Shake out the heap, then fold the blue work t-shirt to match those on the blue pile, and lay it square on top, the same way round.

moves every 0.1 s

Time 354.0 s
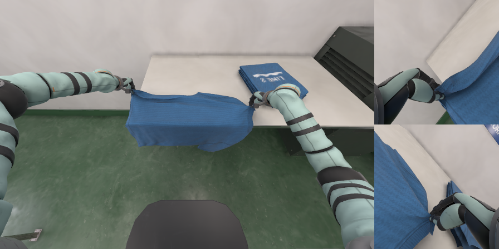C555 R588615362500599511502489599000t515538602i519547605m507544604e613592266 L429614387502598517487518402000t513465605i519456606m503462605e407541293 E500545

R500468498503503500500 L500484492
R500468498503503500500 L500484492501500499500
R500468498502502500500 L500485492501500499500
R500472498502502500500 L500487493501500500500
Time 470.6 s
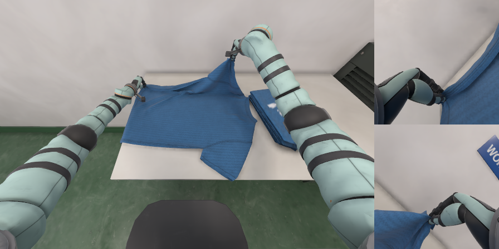C555 R560574402501593537503462593000t513534606i518543606m503540606e586565299 L440618407511577563488564424000t513470606i518459605m503458606e424580291 E500545

Lt507454469i496529481m502517489
hold
hold
Lt507457470
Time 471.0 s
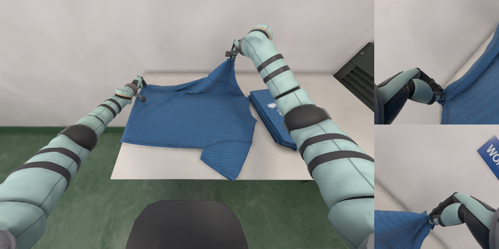C555 R559574402501593538503462593000t513534606i518543606m503540606e586565299 L440618407511577563488564424000t513465605i518459605m503461605e424580292 E500545

hold
hold
hold
hold
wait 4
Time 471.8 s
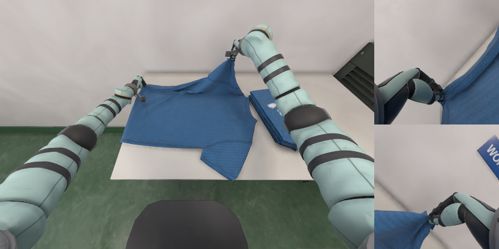C555 R560574402501593537503463593000t513534606i518543606m503540606e586565299 L440618407511577563488564424000t512465604i518459605m503461605e424580291 E500545

R500500501502500500500 L500491497
R501502505505500500500 L499486497
R501505508509500500500 L497483497
R501508510511500500500 L494480497
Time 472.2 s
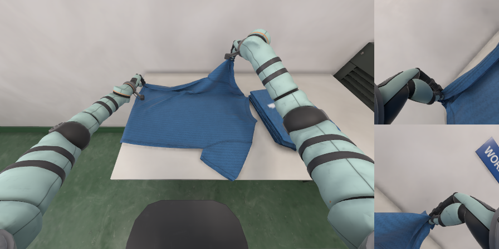C555 R560575405502590544503456590000t513534606i518543606m503540606e586567298 L439614407511576564488564424000t512465604i519459605m503461605e420576292 E500545

R502509511510500500500 L492480497
R502509510508500499500 L491481497
R501507507506500500500 L491484497
R501505504504500500500 L492488497
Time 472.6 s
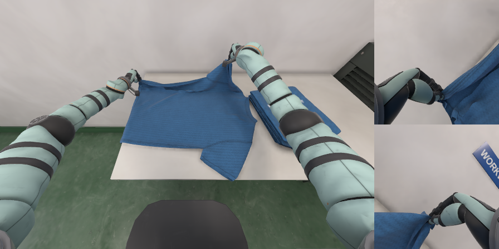C555 R560580410502584554503446584000t513534606i518543606m503540606e584569298 L435608407511577563488564424000t512465604i518459605m503461605e413569292 E500545

R501502501 L496493497
R500499499
hold
hold
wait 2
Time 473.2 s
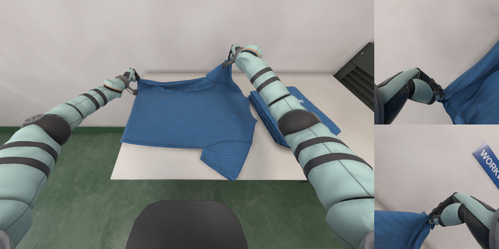C555 R560581411502583556503444583000t513534606i518543606m503540606e584570298 L434607406511577563488564424000t512465604i518459605m503461605e412568291 E500545

L501496497
hold
L501496498
hold
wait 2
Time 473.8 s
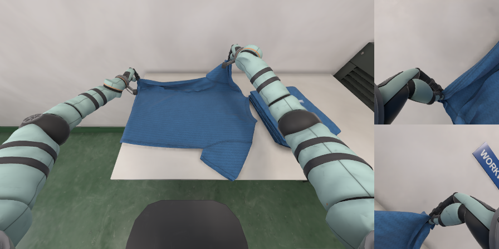C555 R560581411502583556503444583000t513534606i518543606m503540606e584570298 L434606406511577563488564424000t512465604i518459605m503461605e412568291 E500545

hold
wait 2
R500497492499500500500 L501496496
R500496485498500500500 L500494495499500501500
R500496478497500501500 L500492494
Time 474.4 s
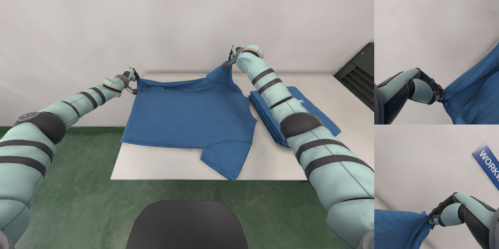C555 R560580407502584554503446584000t513534606i518543606m503540606e586571296 L434605405510577563487564424000t512465604i518459605m503461605e411566291 E500545

R499496473496500501500e514509491 L499492492499500500500
R498497471495500500500e514508491 L500492491498500500500
R499498471495500500500 L500494491
R499499471496500500500 L499496491499500501500e496489500
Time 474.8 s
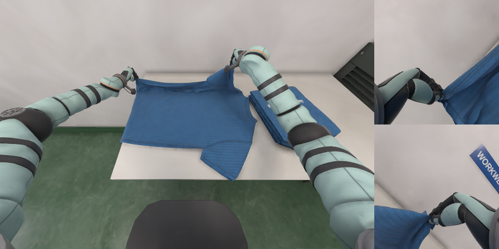C555 R560580394502587548504452587000t513534606i518543606m503540606e592576292 L434603402510578561487562423000t512465604i518459605m503461605e406561290 E500545

R499500471496500500500 L500498491498500501500
R499503471 L500498491
R500507471497500501500 L500499490499500500500
R500509472497500501500 L500499490499501500500
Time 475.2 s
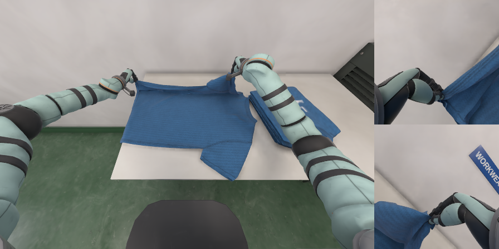C555 R559582382501589545504455589000t513534606i518543606m503540606e597582286 L433604399509580560487561422000t512465604i518459605m503461605e403557289 E500545

R500511473497500500500 L500499490498501500500
R499513474497500500500 L500500489
R499514475497500500500 L500501489499500500500
R499515476 L500501488499500500500
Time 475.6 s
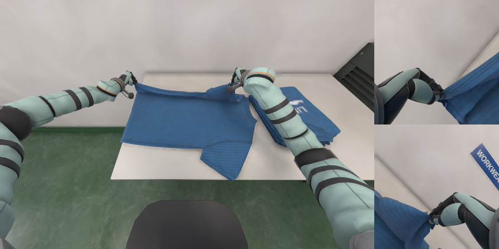C555 R559589371502591542504458591000t513534606i518543606m503540606e601589280 L433605394510581558487559420000t512465604i518459605m503461605e400555287 E500545

R500516478498500500500 L500502488498500501500
R500519479497500500500e506510487 L500504488
R499521480e506510486 L500506487499500500500
R500522483498500500500 L500509487498500500500
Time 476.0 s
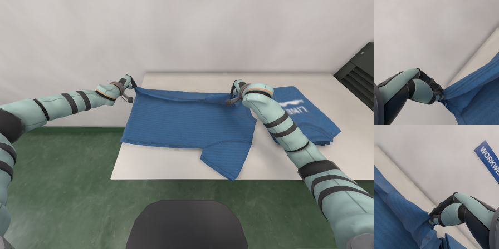C555 R559596363502592539504460592000t513534606i518543606m503540606e603594273 L433607390509582557486557419000t512465604i518459605m503460605e397554285 E500545

R500523485 L500510488498500500500
R500525488499500501500 L501513489497500500500
R500524491 L500513490497500501500
R501520494499500500500 L500511493498500501500
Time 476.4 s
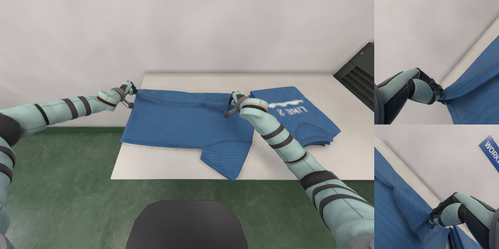C555 R559609358501593538504462592000t513534606i518543606m503540606e604599266 L433614385508584553486554417000t512465604i518459605m503460605e396556283 E500545

R501515496 L500509495498500500500
R500507497 L501505497
R500501498 L501500498
hold
hold
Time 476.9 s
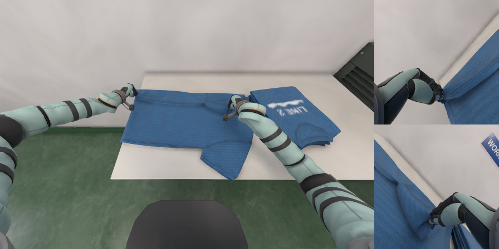C555 R559612357501593537504463593000t513534606i518543606m503540606e604600264 L433616384509585552486553416000t512465604i518459605m503460605e396557283 E500545

hold
hold
L500499500
hold
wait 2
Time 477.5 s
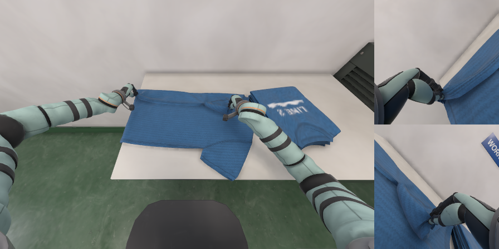C555 R559612357501593537504463593000t513534606i518543606m503540606e604600264 L433616384509585552486553416000t512465604i518459605m503460605e396558283 E500545

R500499495 L500500497
R500499490499500500500 L500501496499500501500
R500501485498500500500 L500501494
R499503482497500500500 L500502493498500500500
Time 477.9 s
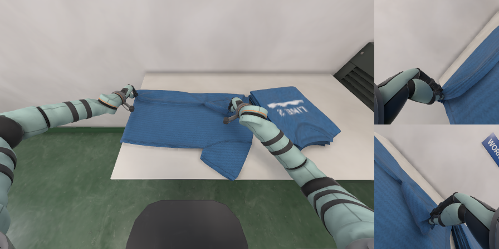C555 R559613352501594535504465593000t513534606i518543606m503540606e605601262 L433618383508586551486551415000t512465604i518459605m503460605e395557283 E500545

R498505481497500500500e503503492 L500503493
R498507483497500500500 L501503495
R499507487 L501502496
R499506491498500500500 L501500497
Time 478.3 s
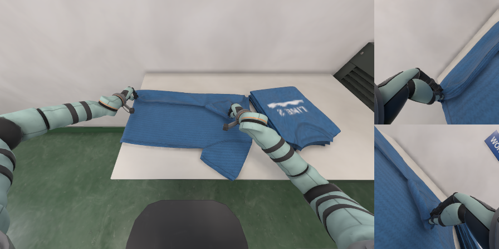C555 R558616346501595532504468595000t513534605i518543606m503540606e606603258 L433619381508586550486551415000t512465604i518459605m503460605e395558282 E500545

R500503494
hold
R500498499
hold
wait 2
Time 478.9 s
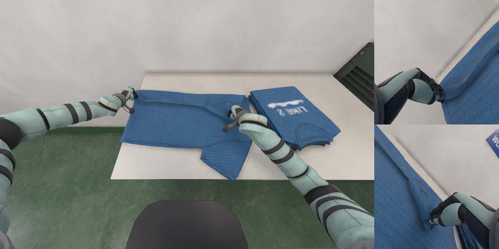C555 R558617345501595531504469595000t513534605i518543606m503540606e606603257 L433619381508586550486551415000t512465604i518459605m503460605e395558282 E500545

R500492502501500500500 L500495500e503495504
R501484505 L500492501
R501478508502500500500 L501488502501500500500
R501474511503500499500 L501486503
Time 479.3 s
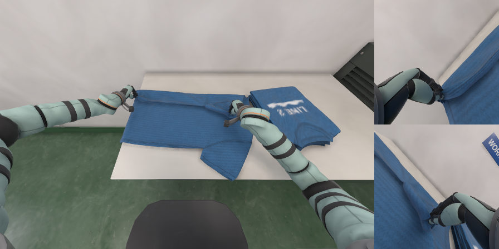C555 R558612348501594533504467594000t513534605i518543606m503540606e606602260 L433617382508586550486551415000t512465604i518459605m503460605e395556283 E500545

R500472514504500500500 L500485505502499500500
R500473516504500500500 L500486506
R500475517504500500500 L501488506502500500500
R501476519503500500500e498486519 L501489506
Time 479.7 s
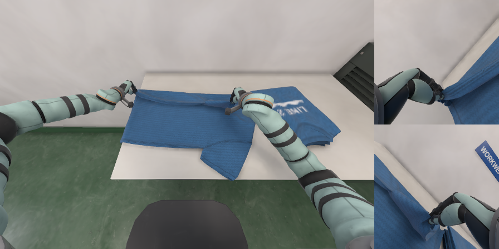C555 R558599356502592538504462592000t513534605i518543606m503540606e604598267 L433611385508585553486553417000t512465604i518459605m503460605e395554283 E500545

R500476521503500500500 L500489507502500500500
R500477523503500500500 L500489508502500500500
R500479524503500500500 L500491508502500500500
R500480525504500500500 L500492508502500500500
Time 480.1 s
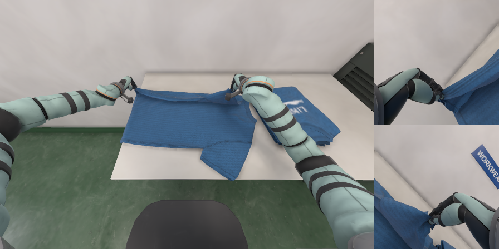C555 R558591366502591541504459591000t513534605i518543606m503540606e602592276 L433608389508583555486555418000t512465604i518459605m503460605e397553285 E500545

R500484526504500500500 L501494509502500499500
R500487526504500500500 L500495510
R500490527504500500500 L500497510502500500500
R500493528504500500500 L501498510503500500500
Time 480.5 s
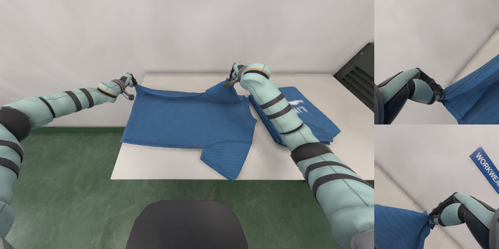C555 R558585380502589546504454588000t512534605i518543606m503540606e598587283 L433607394509582557487558420000t512465604i518459605m503460605e400555287 E500545

R500494529505500500500 L500499511
R500494529505500500500 L500499512502500500500
R501496529505500499500 L500498513503500500500
R501497529505500500500e489485514 L500499512
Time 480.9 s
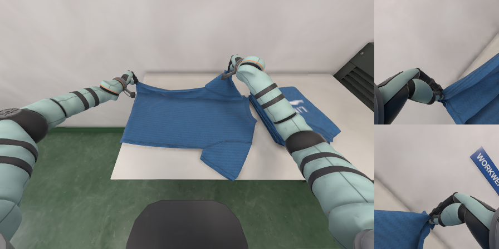C555 R558584392503586551503449586000t512534605i518543606m503540606e593582289 L433607400510580559487560421000t512465604i518459605m503460605e404560289 E500545

R500499528505500500500 L501500511502499500500
R500502527506500500500 L501502510503500500500
R500507526506500500500 L500506509503500500500
R500512524505500500500 L500509507503499500500
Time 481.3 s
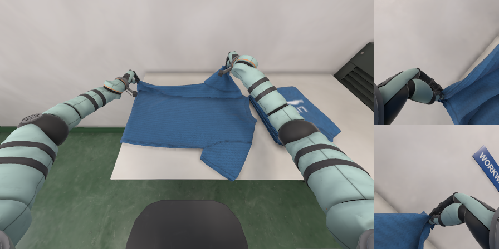C555 R557586407502582558503442581000t512534605i518543606m503540606e586576294 L433609406510578562487563423000t512465604i518459605m503460605e411567291 E500545

R500512519505500500500 L500508505
R500509513504500500500 L500506502501500500500
R501505505 L501503499
hold
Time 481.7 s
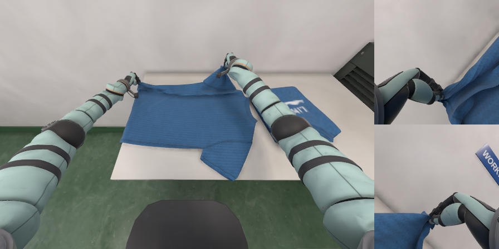C555 R557590412502579561503439579000t512534605i518543606m503540606e581574297 L433613407510577563487564424000t512465604i518459605m503461605e418574291 E500545

hold
hold
hold
hold
R500498499
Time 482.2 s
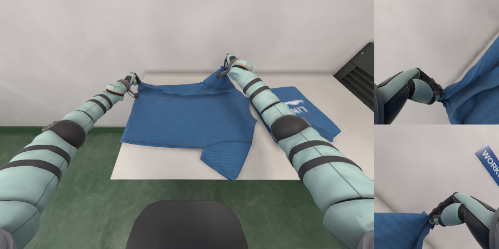C555 R557590412503579561503439579000t512534605i518543606m503540606e581574297 L433613407510577563487564424000t512465604i518459605m503461605e418575292 E500545

hold
hold
hold
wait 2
R501495498 L501493497
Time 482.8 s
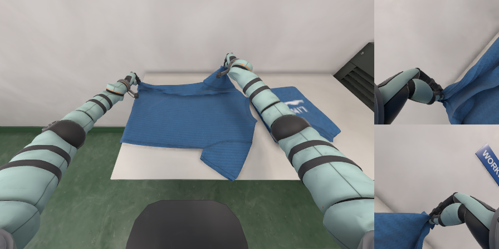C555 R557590412503579561503439579000t512534605i518543606m503540606e580574297 L433613407510577563487564424000t512465604i518459605m503461605e418575292 E500545

R501490498 L500489497
R501486498 L500485497
R501483498501500500500 L500482496500500499500
R501481498 L500481496
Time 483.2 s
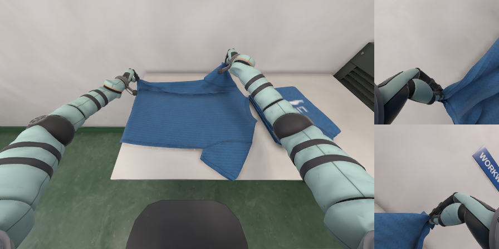C555 R558584412503579562503438579000t512534605i518543606m503540606e581573297 L433607407510577563488564424000t512465604i518459605m503461605e414569292 E500545

R502482498 L499482497
R501485498 L499485498
R501489498 L500489498i495529481
R501493498 L500492497
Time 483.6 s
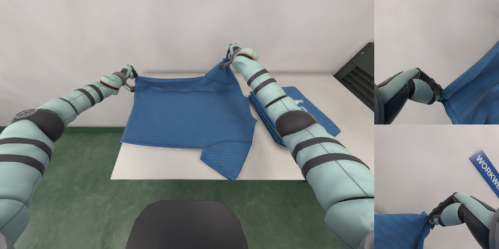C555 R558579412503579562503438579000t512534605i518543606m503540606e582571298 L432602407510577563488564424000t512465604i518459605m503461605e411564292 E500545

hold
L501497498
hold
hold
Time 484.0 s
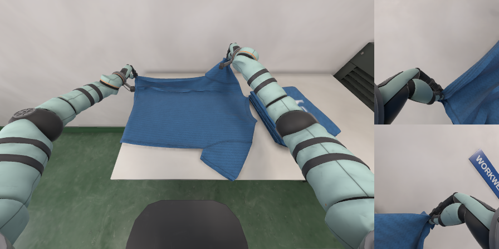C555 R558579412503579562503438579000t512534605i518543606m503540606e582570298 L432602407511577563488564424000t512465604i518459605m503461605e410563292 E500545

L501498498501500500500
hold
hold
hold
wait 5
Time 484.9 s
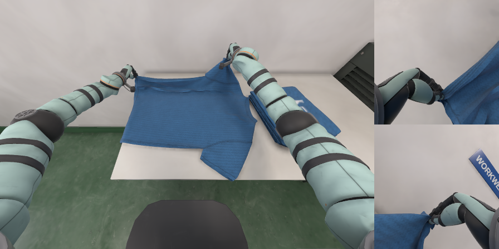C555 R558579412503579562503438579000t512534605i518543606m503540606e582570298 L432602407511576564488564425000t512465604i518459605m503461605e411564292 E500545

R500501493499499500500 L501498496
R500503487498499500500 L501500493499500500500
R499505481496500500500 L502502491
R499507476495500500500e512510492 L502503489499500501500e496495499
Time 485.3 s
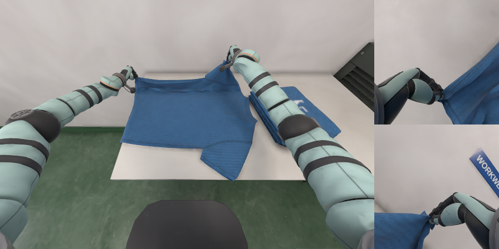C555 R558581407502581559503441581000t512534605i518543606m503540606e586574295 L432603405511577563488564424000t512465604i518459605m503461605e409563291 E500545

R499508474494500500500 L502504489
R499509474494500501500 L501502489498500500500
R499508474495500501500 L502502490
R500507473496500500500 L501501490498500501500
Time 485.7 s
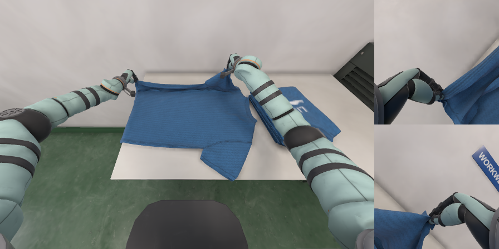C555 R557585396502585552503447585000t512534605i518543606m503540606e591580291 L433606401510578561488562423000t512465604i518459605m503461605e405561290 E500545

R500507473496500500500 L501502490497501501500
R500507473496500500500 L501501490497501500500
R500507474496500500500 L501501491498500500500
R500508475495500501500e509507490 L501502492498500501500
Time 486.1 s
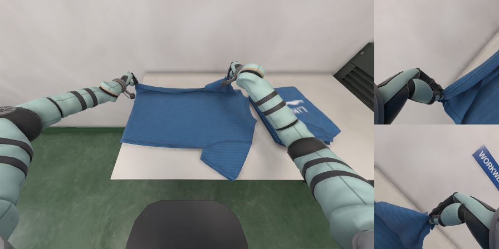C555 R557589385502588548503452588000t512535605i518543606m503540606e596586285 L433608397510581558487559420000t512465604i518459605m503461605e403558288 E500545

R500511476495500500500 L500503492497500501500
R500513477495500500500 L500503492497500500500
R500513477495500501500 L501504491497500500500
R500514479495500500500 L501504492497500501500
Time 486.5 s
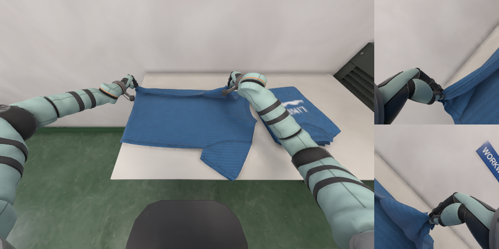C555 R557595375502591542503458591000t512535605i518543606m503540606e599590279 L433610394509583555487555418000t512465604i518459605m503460605e401556288 E500545

R500512483496500500500 L500503494
R500509488 L500501495499500500500
R500504493499500500500 L500500497499500500500
hold
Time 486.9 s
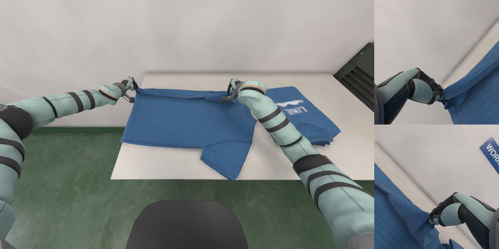C555 R557600369502592538503462592000t512535605i518543606m503540606e600593276 L433612392509584553486554417000t512465604i518459605m503460605e401555288 E500545

R500499499499500500500
hold
hold
hold
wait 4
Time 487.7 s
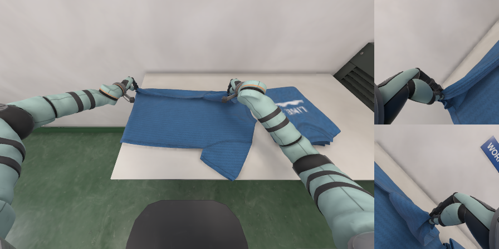C555 R557600369502593537503463593000t512535605i518543606m503540606e600593276 L433612392509585553486553417000t512465604i518459605m503460605e401555288 E500545

R500501495 L501499497
R500505490499500500500 L501501496
R500509485498500500500 L501503494499500500500
R499513482498500500500 L501505493
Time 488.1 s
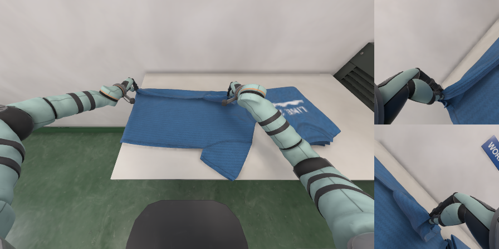C555 R557602367502593537503463593000t512535605i518543606m503540606e601595274 L433613391509585553486553416000t512465604i518459605m503460605e401555287 E500545

R499515482498500501500 L501505494499500500500
R499516483498500501500 L501506494498500500500
R499518484497500500500 L501507494
R499518486497500500500 L500506495499500501500
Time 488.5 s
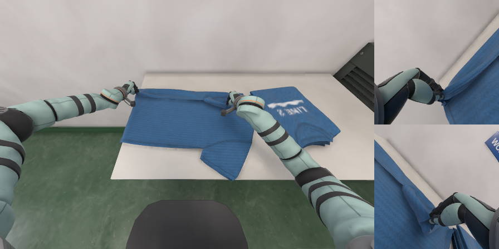C555 R557611358501594533504467594000t512535605i518543606m503540606e602599268 L433617389509586550486551415000t512465604i518459605m503460605e400557287 E500545

R499515489498500500500e502504494 L500505496
R499511492 L501503497499500500500
R500505496499500500500
hold
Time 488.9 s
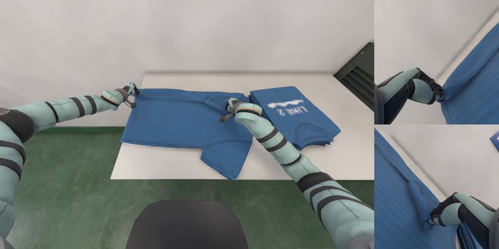C555 R556616355501595531504469595000t512535605i518543606m503540606e603601265 L433618388508587549486550415000t512465604i518459605m503460605e400557287 E500545

L500498498
hold
L500498499
Rt507544470i496472482 Lt507460472i495529481m502514491
Rt505533481i497481489m501492493 Lt505470483i497519489m501507495
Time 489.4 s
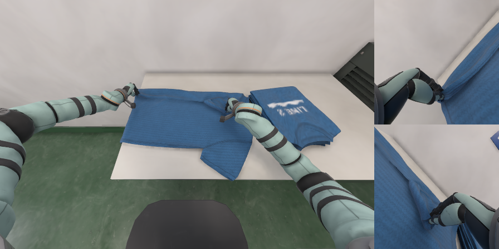C555 R556616355501595531504469595000t512535605i518543606m503540606e603601265 L433619388508587549486550415000t512465604i518459605m503460605e400557287 E500545

Rt502507495i499502498m501508499 Lt502495496i499499498m500492499
Rt500486499i499516500m500515500 Lt500514500i500484500m500484500
Rt499482499i499515499m498517499 Lt501518500i499481500m501484500
Rt499481500i499513499m498515499 Lt501520501i499483500m501484501
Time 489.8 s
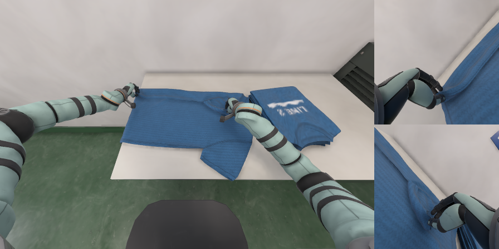C555 R556616355501595531504469595016t513527604i518556605m504554606e603601265 L433618388508587549486550415014t513474604i518446605m503447604e400557287 E500545

Rt500491500i500505500m499507500 Lt500509501i500493500m501492501
Rt500498500i500501500m500501500 Lt500502501i500500499m500497501
Lt500498500i500502500m500501500
Ri500499500m500499500
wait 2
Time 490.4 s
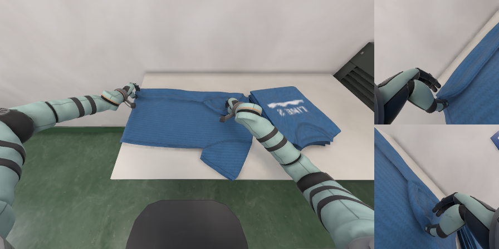C555 R556616355501595531504469595029t513519604i518560605m503560605e603601265 L433618388508587549486550415028t513481604i518440605m504440605e400557287 E500545

R500494497 L500494496
R500489495498500500500 L500490493498500501500
R500485493497500500500 L500486491497500501500
R501482492496500500500 L500483489496500501500e498473501
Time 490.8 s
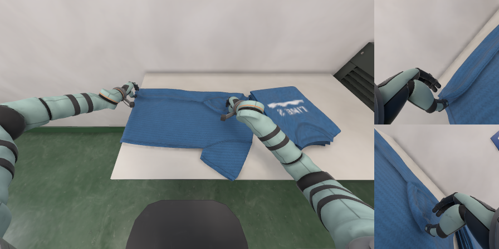C555 R556612353501596528504472596029t513519604i518560605m503560605e603600266 L433615385508588547486548413028t513481604i518440605m504440605e398552286 E500545

R501483492496501500500 L499485490496499501500e500475501
R500487494 L499489492497499500500e500483500
R500493497499500500500 L499493495498500500500
hold
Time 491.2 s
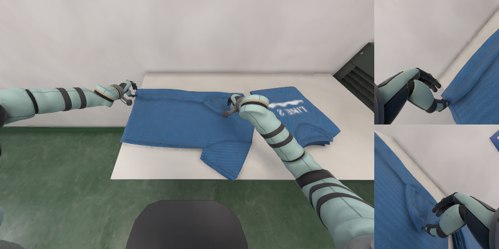C555 R556608351501597525504475597029t513519604i518560605m503560605e602599268 L433611382507590544486544411028t513481604i518440605m504440605e397544286 E500545

hold
hold
hold
R500493499e496498499 L501493499e499504498
